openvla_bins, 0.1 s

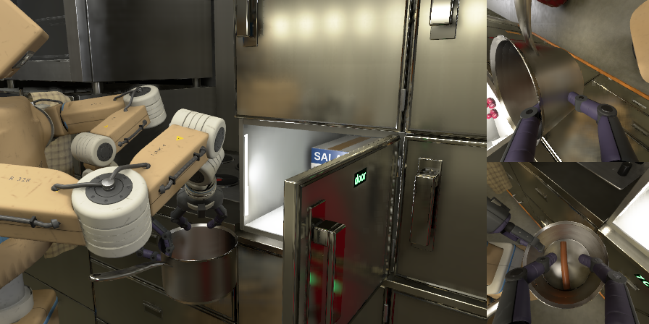R -98 139 917, -10 60 80, 99 -5 16, 34, tips 0 -26 146, 0 25 146. L -186 223 970, 59 80 7, -78 55 28, 0, tips 0 7 144, 0 -9 145. Camera 1275, -1 -97 -23

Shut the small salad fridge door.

128 120 126 128 128 128 69 128 128 128 128 128 128 128 120 126 128 128 128 0 128 128 128 128 128 128
